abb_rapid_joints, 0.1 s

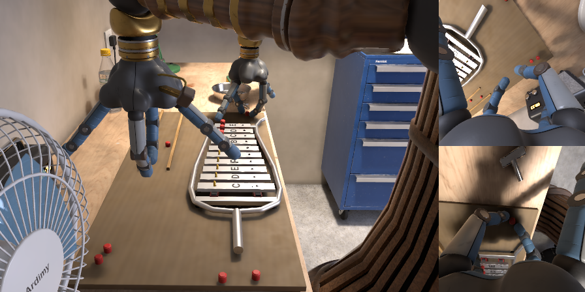R joints 76 64 -122 123 50 -80 -82, 458 -289 30, 0 0 -100, -76 65 0, 23, tips 0 -21 179, 146 0 158, 0 21 179, -146 0 157. L joints 61 68 -91 102 68 -93 -50, 663 344 180, 0 0 -100, 0 100 0, 23, tips 0 21 179, 146 0 157, 0 -21 179, -143 0 160. Torso joints 526. Base. Camera 534 932 499, 1 -90 -44, -100 -1 0
T_ROB_R: MoveAbsJ [75.7,64.2,-121.9,122.7,50.4,-80.4,-81.7], vmax, fine, tool0;
T_ROB_R: g_MoveTo 22.8;
T_ROB_R: Set_thumb [0.0,-21.0,179.3];
T_ROB_R: Set_index [145.8,0.0,157.9];
T_ROB_R: Set_middle [-0.1,21.5,178.7];
T_ROB_R: Set_ring [-145.7,0.0,157.5];
T_ROB_L: MoveAbsJ [60.9,68.1,-91.1,101.6,68.3,-93.0,-49.8], vmax, fine, tool0;
T_ROB_L: g_MoveTo 22.6;
T_ROB_L: Set_thumb [0.0,21.2,178.7];
T_ROB_L: Set_index [146.4,0.0,157.2];
T_ROB_L: Set_middle [0.2,-20.9,179.0];
T_ROB_L: Set_ring [-143.3,0.0,160.0];
Set_torso [525.6];
Set_base [0.0,0.0,0.0];

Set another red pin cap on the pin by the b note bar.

T_ROB_R: MoveAbsJ [75.6,64.0,-122.0,122.4,50.2,-80.2,-81.8], vmax, fine, tool0;
T_ROB_R: g_MoveTo 23.2;
T_ROB_R: Set_thumb [0.0,-20.9,179.4];
T_ROB_R: Set_index [145.1,0.0,158.0];
T_ROB_R: Set_middle [-0.1,21.8,178.9];
T_ROB_R: Set_ring [-145.6,0.0,157.5];
T_ROB_L: MoveAbsJ [60.9,68.1,-91.0,101.6,68.4,-93.0,-49.8], vmax, fine, tool0;
T_ROB_L: g_MoveTo 22.8;
T_ROB_L: Set_thumb [0.0,21.7,179.1];
T_ROB_L: Set_index [147.1,0.0,157.2];
T_ROB_L: Set_middle [0.2,-21.3,179.2];
T_ROB_L: Set_ring [-146.4,0.0,157.0];
Set_base [0.0,-0.1,0.0];
